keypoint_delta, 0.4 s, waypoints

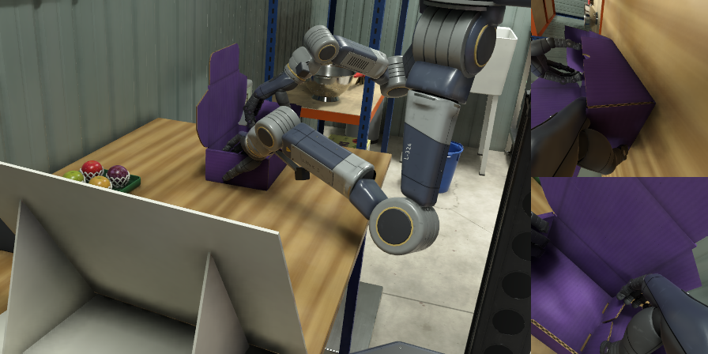R 30 415 1341, 1 100 5, -98 0 19, 66, tips 16 8 125, 21 89 126, 4 89 125, -12 90 122, -27 90 109. L -52 479 1152, -65 74 18, -26 2 -97, 6, tips 12 -37 123, 21 -58 124, 4 -59 125, -13 -59 121, -28 -59 109. Base. Camera 1280, 2 38 92, 100 -6 0

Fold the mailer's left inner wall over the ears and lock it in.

R499511500510499499488499503t501490499i500499500m500500501r500500500l500502499 L499502499492490509490491497t507468484i499514495m501509496r500503499l501502500 B500500500
